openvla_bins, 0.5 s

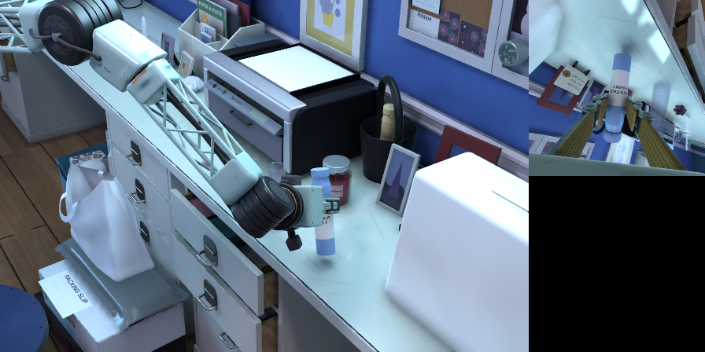R 126 66 1610, 38 3 92, -92 2 38, 41. Base. Camera 1763, -1 -86 -51

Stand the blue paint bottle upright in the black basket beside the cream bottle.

130 130 125 186 157 153 53 128 128 128
